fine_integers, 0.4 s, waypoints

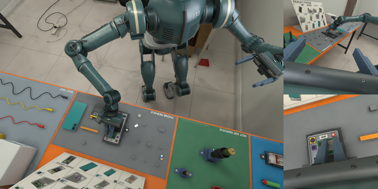R 518 -437 30, 58 -28 -77, -43 -90 0, 12. L 424 202 259, 13 -98 -12, -99 -13 -3, 110. Base. Camera 701 -282 797, -44 5 -90, 17 98 -2
51821,-43711,3021,27465,-6213,9994,1220,42361,20161,25937,13849,-12543,12656,11000,0,0,0

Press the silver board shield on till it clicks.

51306,-40580,4703,28700,-3378,10056,2920,42442,20092,25989,13859,-12547,12645,11000,-14,-22,-3
